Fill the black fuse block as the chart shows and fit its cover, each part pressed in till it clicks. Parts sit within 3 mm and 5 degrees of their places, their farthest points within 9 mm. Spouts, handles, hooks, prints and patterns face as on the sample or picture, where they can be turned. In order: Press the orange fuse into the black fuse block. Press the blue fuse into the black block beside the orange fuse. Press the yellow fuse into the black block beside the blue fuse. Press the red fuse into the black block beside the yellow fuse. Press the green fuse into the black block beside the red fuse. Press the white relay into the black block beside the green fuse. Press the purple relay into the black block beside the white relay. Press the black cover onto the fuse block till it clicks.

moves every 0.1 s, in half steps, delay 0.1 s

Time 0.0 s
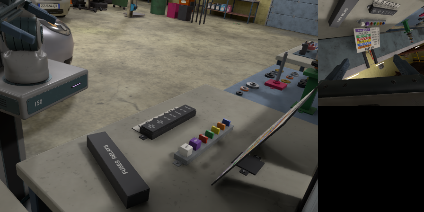C526 R433542424592539499511476596110e384466494

hold
R506502503500498502500
R518506506498496504495
R539510510495492508500
R561516516493488511494
R584524524490484517500
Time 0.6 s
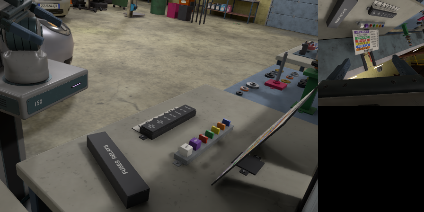C526 R441545426590544503507479598099e384466495

R603532534486482521494
R617534540484478523500
R623536540484476524494
R625536536484476524500
R625536536484476524494
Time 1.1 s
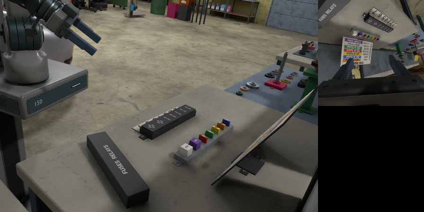C526 R471554436577563513490493599087e387465489

R623536538486476525500
R623536538485476527493
R623534536483476526500
R623534534484476524494
R623534534484476523500
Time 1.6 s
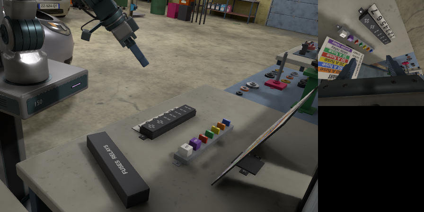C526 R503563446556581517468502595068e406466472

R623534534484476524494
R623536532484476524500
R622540530484478524495
R616546526484478524500
R610548521484478523494
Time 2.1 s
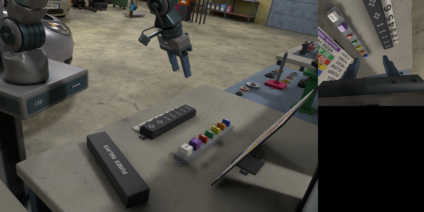C526 R535573454533593515447505585057e438478464

R605552514486478523500
R600556510486478521495
R596560505486480521500
R590560505486480519500
R578558500488482517496
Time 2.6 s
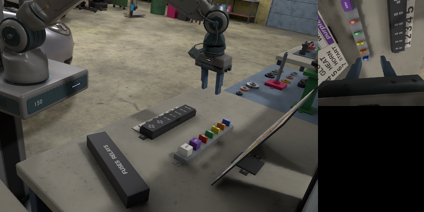C526 R560588457511599506431503572046e470507466

R562548498491486513500
R551540495491488509500
R539530496493490507500
R524522496495494506500
R512512497
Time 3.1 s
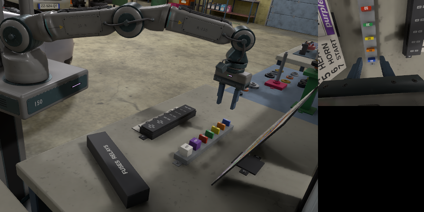C526 R572599457500600501424500565042e483536469

hold
R500496500
hold
hold
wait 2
R500512500
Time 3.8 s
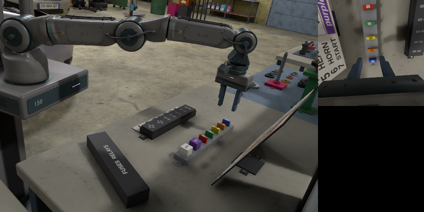C526 R573599456500600500424500565042e486547469

R500530500
R496552500
R494564501498502500500
R496562502
R500554500500500500500
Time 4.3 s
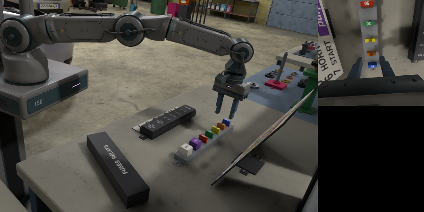C526 R572611457500600499424501565042e485543469

R500544498
R500534500
R500518500
R500506500
hold
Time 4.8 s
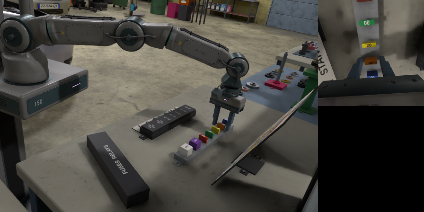C526 R572620457500600500424500565042e486547469

hold
R500500500500500500460
R500500500500500500460
R500500500500500500464
hold
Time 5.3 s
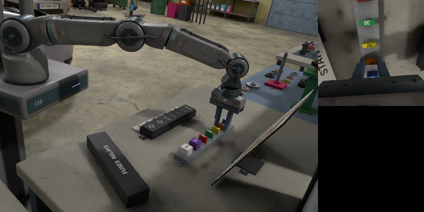C526 R572620457500600499424500565028e486547469

R500496500
R500482500
R498466500500496500500
R496446504500480500500
R493438507500462500500
R486448515500446500500
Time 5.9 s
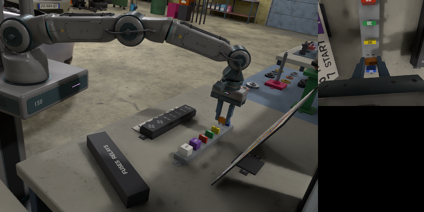C526 R571610457500600499416501554028e485540469

R478466524500434500500
R473480529500422500500
R471490531500412500500
R471498531500406500500
R469500533500404502500e481458488
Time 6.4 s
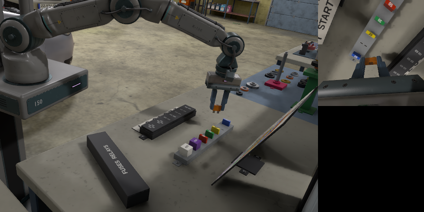C526 R565605465501600500401500484028e479523470

R468500535500404502500e481464486
R471500533500404500500
R471500533500404500500
R469500533500402500500
R469500533500404502500
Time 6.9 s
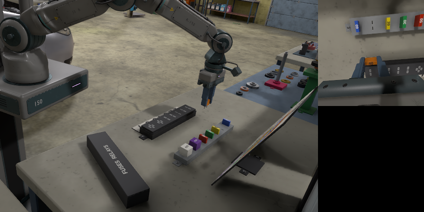C526 R557605474500600500450500413028e474514467

R469500533500404502500
R469498533500404502500
R469500531500404502500
R471502531500408500500
R473506529500412500500e490494481
